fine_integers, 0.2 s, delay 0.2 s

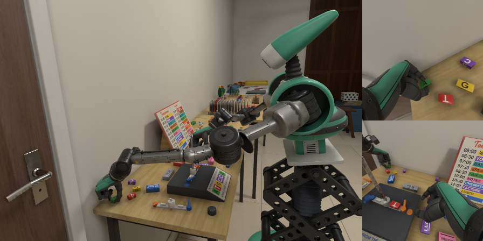R 461 85 96, 6 49 -87, 100 -2 5, 17, tips 15 24 125, 15 69 126, 7 43 74, -10 40 66, -21 39 60. L 704 415 15, 0 -17 -98, -100 -3 1, 9, tips 15 -29 124, 15 -63 126, 7 -43 74, -10 -40 66, -21 -39 60. Base. Camera 182 1073 519, 32 -91 -25, -95 -32 -4
46068,8457,9570,-19583,-19475,-5740,1688,1510,2436,12464,1533,6902,12572,662,4346,7398,-976,3994,6576,-2102,3941,5964,70401,41482,1508,21613,-20970,1823,946,1516,-2874,12426,1511,-6303,12576,661,-4337,7371,-989,-4016,6576,-2145,-3891,6002,0,0,0

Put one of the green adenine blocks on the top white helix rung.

48615,-3225,9257,-22539,-16780,-6220,1665,1524,2380,12461,1526,6889,12570,657,4321,7381,-982,4015,6528,-2076,3943,5980,70301,41431,1617,21620,-20966,1816,0,1526,-3405,12352,1612,-5519,12417,656,-4340,7384,-1001,-4013,6489,-2145,-3891,5852,-1,8,0
